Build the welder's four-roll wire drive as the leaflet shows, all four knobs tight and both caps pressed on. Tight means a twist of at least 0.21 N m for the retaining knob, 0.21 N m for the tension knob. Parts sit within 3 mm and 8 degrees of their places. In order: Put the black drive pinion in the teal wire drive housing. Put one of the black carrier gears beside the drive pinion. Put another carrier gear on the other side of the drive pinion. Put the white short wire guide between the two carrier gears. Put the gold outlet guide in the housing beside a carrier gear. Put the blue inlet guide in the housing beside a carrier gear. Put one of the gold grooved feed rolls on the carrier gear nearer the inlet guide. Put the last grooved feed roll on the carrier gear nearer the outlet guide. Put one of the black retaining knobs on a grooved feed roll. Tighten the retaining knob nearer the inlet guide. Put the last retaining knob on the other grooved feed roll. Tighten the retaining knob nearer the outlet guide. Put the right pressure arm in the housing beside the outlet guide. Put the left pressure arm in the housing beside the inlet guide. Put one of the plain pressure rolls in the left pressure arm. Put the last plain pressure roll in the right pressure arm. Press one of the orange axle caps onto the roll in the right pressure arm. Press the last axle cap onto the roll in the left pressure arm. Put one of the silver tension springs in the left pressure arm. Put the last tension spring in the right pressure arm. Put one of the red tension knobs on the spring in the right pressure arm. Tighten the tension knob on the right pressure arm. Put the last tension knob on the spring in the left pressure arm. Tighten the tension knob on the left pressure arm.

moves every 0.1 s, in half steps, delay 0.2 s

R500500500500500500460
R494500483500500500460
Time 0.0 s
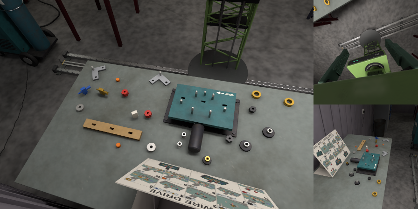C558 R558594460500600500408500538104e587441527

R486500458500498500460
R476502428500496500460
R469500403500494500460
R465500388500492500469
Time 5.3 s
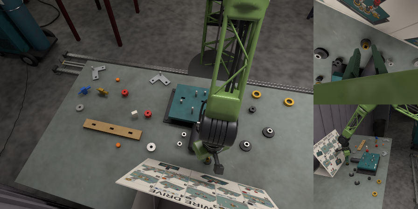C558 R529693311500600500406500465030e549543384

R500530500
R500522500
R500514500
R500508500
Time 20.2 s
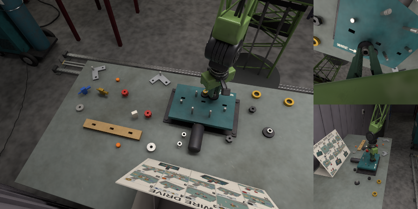C558 R541681371500600500409500458018e566512407

R500524500
R500516500
R500508500
hold
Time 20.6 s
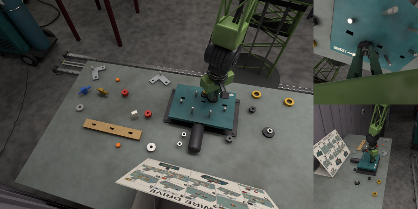C558 R541686371500600500409500458018e564515405

R500502500
hold
R500502500500500500514
hold
hold
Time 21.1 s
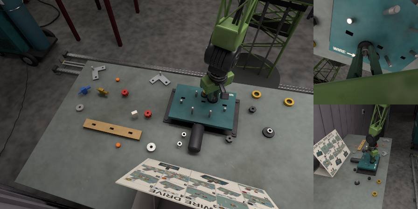C558 R541687371500600500409500458018e564516405

hold
hold
hold
R500486500
R505468497
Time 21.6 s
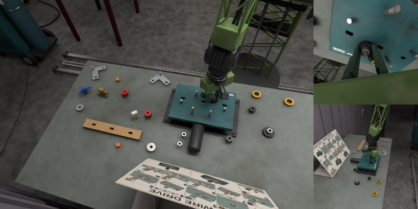C558 R541687371500600500409500458032e564516405

R527448484
R551438465
R578452448
R593474438
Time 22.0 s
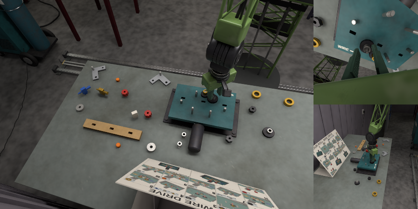C558 R545678368500600500409500458032e572508407

R601492431
R603498432
R603506432
R600518433
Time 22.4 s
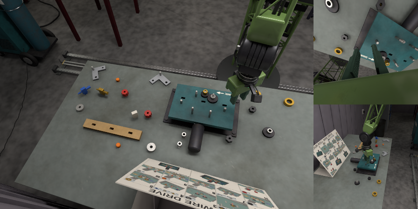C558 R566673354500600500409500458032e589506399

R587540442
R571556453
R547566470
R525562483
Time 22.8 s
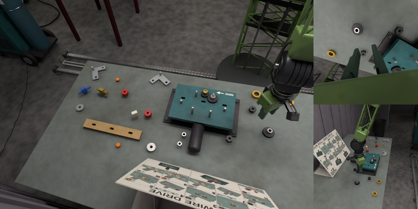C558 R586679341500600501409500458032e603514387

R509546493
R504530499
R502514500
hold
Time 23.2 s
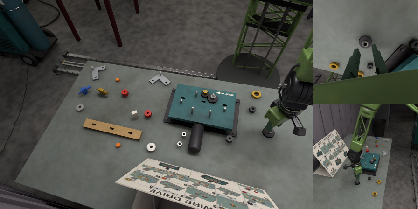C558 R591691337500600500409500458032e604522381

hold
R500514500
R500528498
R498538498
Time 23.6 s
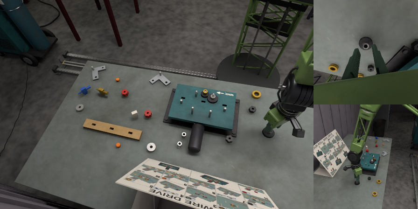C558 R592693337500600500409500458032e604524380

R500536500
R500522500
hold
hold
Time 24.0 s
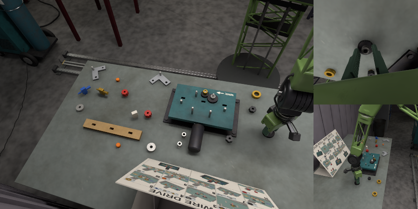C558 R591700337500600500409500458032e603530377

hold
R500500500500500500477
hold
hold
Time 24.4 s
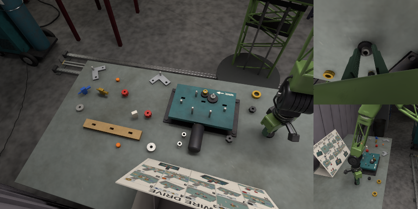C558 R591701337500600500409500458032e603530377

hold
hold
hold
hold
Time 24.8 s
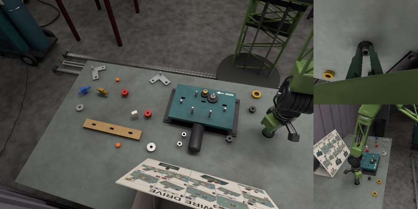C558 R591700337500600500409500458019e603529377

hold
R498472502500496500500
R494442503500492500500
R484414510500486500500
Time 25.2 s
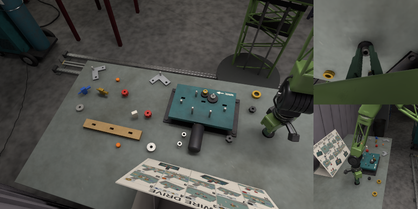C558 R591698337500600500410500457019e603528378

R469402518500478500500
R445408533500472500500
R423426544500468500500
R408456552500464500500
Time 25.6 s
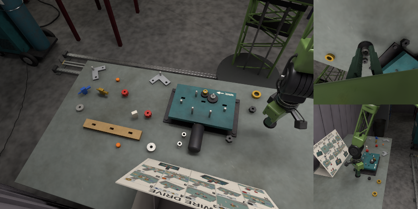C558 R584678341500600500418500443019e600512390

R399480557500462500500
R395494558502462500500
R395500558502462500500
R397500560500464500500
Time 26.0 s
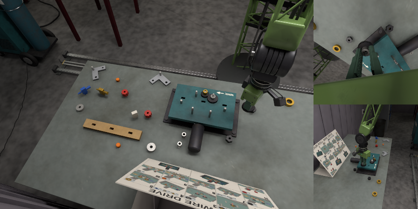C558 R562672354500600500437500422019e585506401

R397498560500466502500
R401500557500472502500
R410502550500476500500
R425504542500482500500
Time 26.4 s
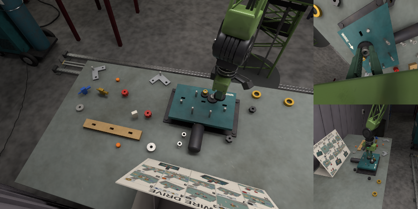C558 R539672367500600500459500409019e569506410

R441506534500488502500
R460508523500494502500
R476508515502496500500
hold
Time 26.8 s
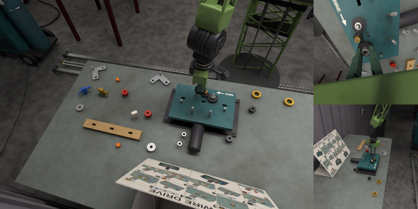C558 R526674374500600499469499405019e559508416

hold
hold
hold
R500508500
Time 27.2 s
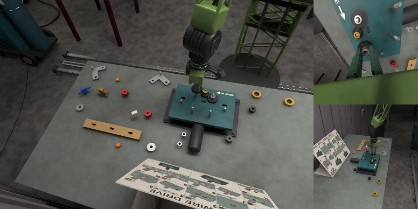C558 R524674375500600500470500405019e558508416

R500516500
R500516500
R500512502498500500500
R500514502
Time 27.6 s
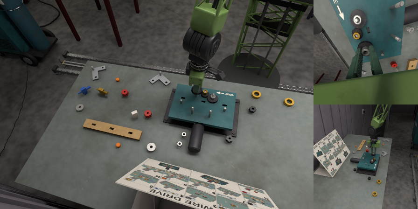C558 R524677375500600500470500405019e557510415

R500520500
R500518498
R500512500
R500516500
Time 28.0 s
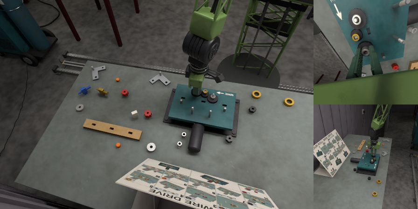C558 R524681375500600500470500405019e556513414

R500526500
R500526500
R500518500
R500508500
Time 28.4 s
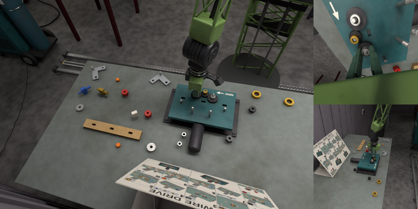C558 R524686375500600499470500405019e554517412

hold
hold
R500500500500500500511
hold
hold
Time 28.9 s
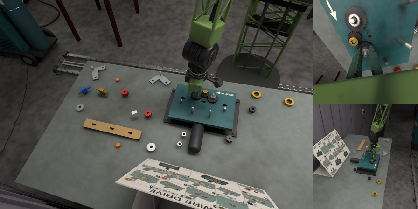C558 R524687375500600499470500405019e554518411

hold
hold
hold
R500486500
R496470499
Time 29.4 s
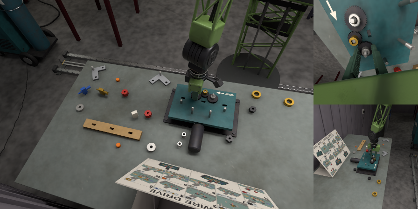C558 R524687375500600499470500405030e553518411

R475450494500494500500
R447442489500486500500
R420454483500478500500
R402472478500474500500
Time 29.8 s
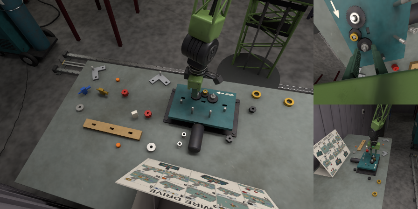C558 R520679374500600499473499404030e554512416

R392490475500470500500
R390498477500466500500
R392500477500464502500
R392502475500464502500
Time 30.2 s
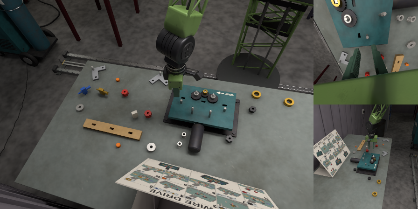C558 R498673370501600500495500400030e544518419

R392508475500466500500
R394516477500468500500
R406530479498472502500
R424540483498478502500
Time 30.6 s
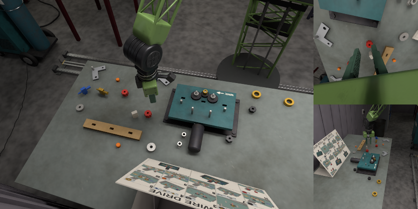C558 R474674364501600500522500402030e533531420

R449548489500484502500
R471550492500490502500
R486538496498494502500
R494526499
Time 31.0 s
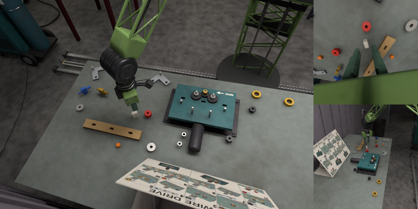C558 R459683361501600500537500407030e525546418

R500512500
hold
hold
hold
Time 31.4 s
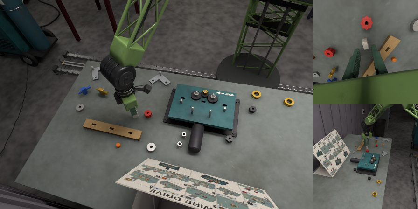C558 R458688361500600499539499408030e524548418

R502514500502504500500
R502528502502506500500
R502536500500504500500
R500536500
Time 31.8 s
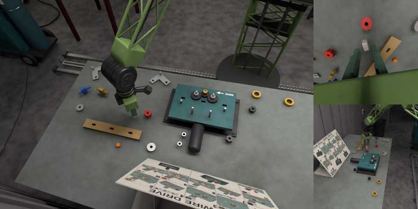C558 R459691361500600500536500407030e523550417

R500528500
R500520500
R500510500
hold
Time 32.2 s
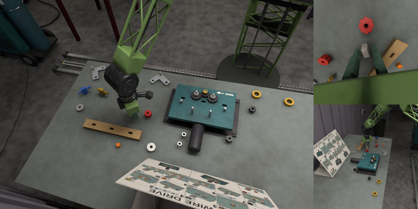C558 R459697361500600500536500407030e522554416

R500500500
hold
R500498500500500500476
R500500500
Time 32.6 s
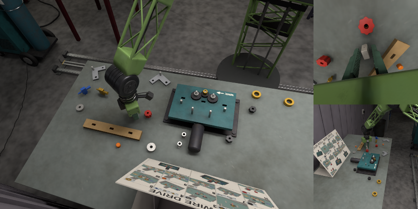C558 R459698361500600500536500407030e522555416

hold
hold
hold
hold
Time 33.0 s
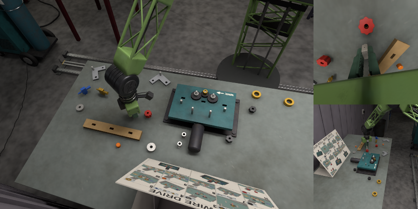C558 R459698361500600500536500407013e522555416

hold
hold
R502472500500504500500
R508440501500508500500
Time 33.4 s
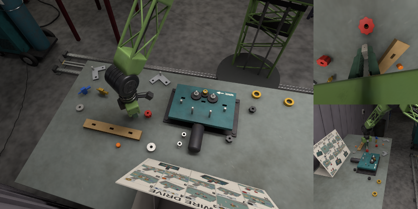C558 R459698361500600500536500407013e522555416

R528414504500512500500
R552406505500518500500
R580420507500524500500
R604444511502528498500
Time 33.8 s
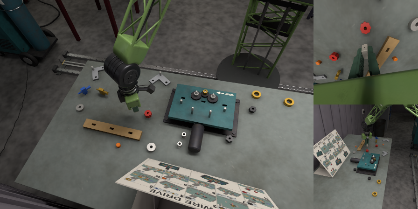C558 R465681362499600499526500404013e529539418

R616472510502530498500
R622490511500532498500
R623498513500532498500
R623500513500530498500
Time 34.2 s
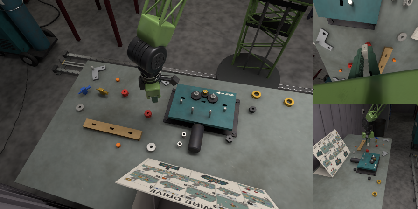C558 R490673364499600500503500400013e542522418

R623502513500528498500
R619506513502526500500
R604514511502520500500
R586520508500514498500
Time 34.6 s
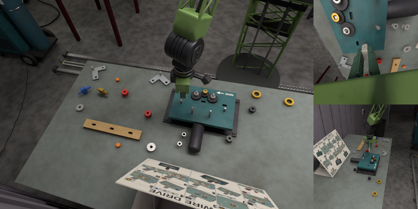C558 R517674367499600500481500402013e556512414

R558528506500508498500
R534532503500506498500
R514524502
R502510500500500500500
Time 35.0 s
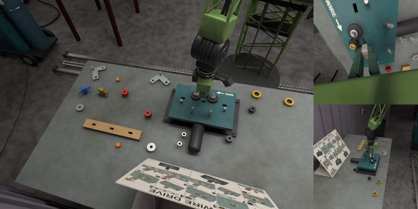C558 R531679368500600500473500404013e561513409

R500502500
hold
hold
R500510500
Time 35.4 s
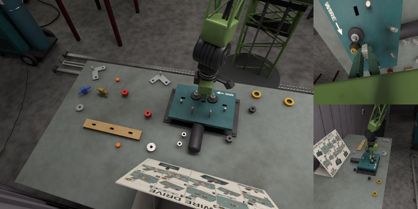C558 R531681369500600500473500404013e561513409

R500520500
R500518498
R500512500
R500516500
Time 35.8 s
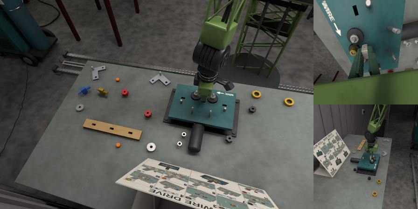C558 R531684368500600500473500404013e560516407

R500520500
R500514500
hold
hold
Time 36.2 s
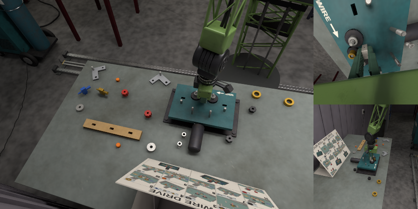C558 R531687368500600500473500404013e559518406

hold
R500500500500500500510
R500500500500500500507
hold
hold
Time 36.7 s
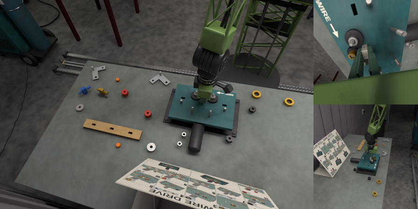C558 R531687369500600500473500404019e559518406

hold
hold
hold
hold
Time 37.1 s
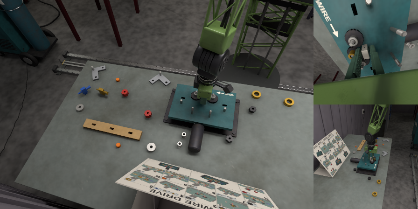C558 R531687369500600500473500404020e559518406

hold
R500478500
R495456503500504500500
R468452530500520500500
R435466558500536500500
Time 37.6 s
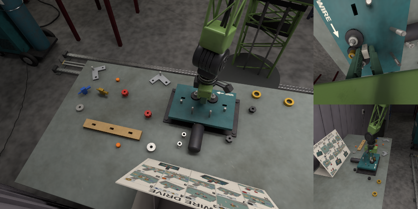C558 R531684368500600500473500404020e561514408

R417484571500546500500
R422500570500548500500
R445518549500534500500
R468524528500518500500
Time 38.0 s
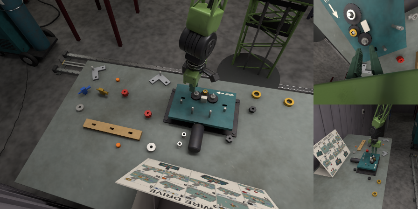C558 R517677381500600500447500415020e550511420

R486514512
R497504504500502500500
hold
hold
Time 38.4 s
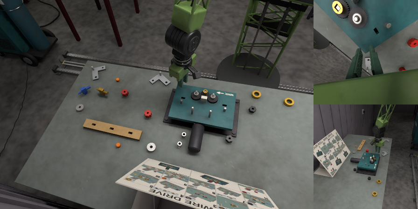C558 R511681387500600500436500423020e546513422

B500499500
B501496501
B504490503
B506483505
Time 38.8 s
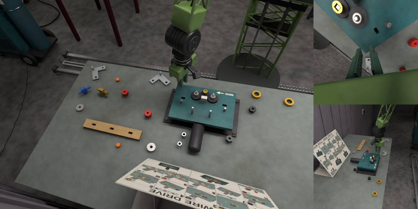C558 R511681387500600500436500423020e545513422

B507476506
B509470508
R498500500 B512465510
B513459511
